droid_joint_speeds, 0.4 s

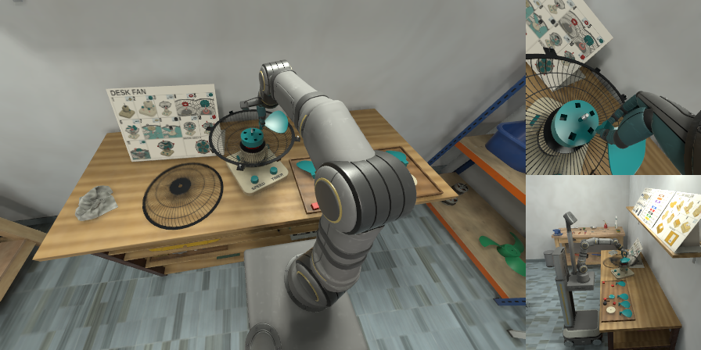R joints -25 4 -17 92 -3 48 7, 524 76 236, -1 1 -100, 100 5 -1, 4, tips 13 27 104, 13 50 105, 5 37 53. Torso joints 492. Base. Head -9 53. Camera 13 148 607, 60 -9 -79, -15 -99 0

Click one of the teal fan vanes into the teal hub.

[-0.02, 0.01, 0.01, 0.01, -0.05, -0.02, 0.08, 1.00, 0.000, 0.000, 0.000, 0.000, 0.000, 0.000, 0.000, 0.000, 0.000, 0.000, 0.000, 0.000, 0.000, 0.00, 0.00]
